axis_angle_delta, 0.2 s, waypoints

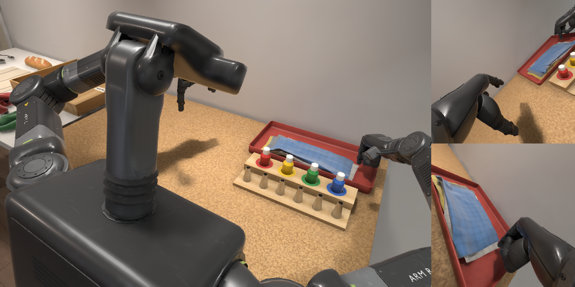R 746 -233 841, 24 19 -95, 73 60 31, 0, tips 21 44 80, 18 48 125, 6 43 74, -10 40 66, -22 39 60. L 543 227 1002, 25 -7 -97, -93 25 -26, 96, tips 15 12 123, 24 -104 125, 6 -106 125, -10 -40 66, -22 -39 60. Base. Camera -101 -238 1380, 70 43 -56, 54 -84 3

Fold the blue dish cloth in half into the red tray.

right position: 1.6 0.2 -0.5; rotation: 0.55 -0.37 -0.75 1.1; thumb: 0.0 0.0 0.0; index: 0.0 0.0 0.0; middle: 0.0 0.1 0.0; ring: 0.0 0.0 0.0; little: 0.0 0.0 0.0
left position: 0.0 0.0 0.0; thumb: 0.0 0.0 0.0; index: 0.0 -0.2 0.0; middle: 0.0 0.0 0.0; ring: 0.0 0.0 0.0; little: 0.0 0.0 -0.1
base: 0.0 0.0 0.0
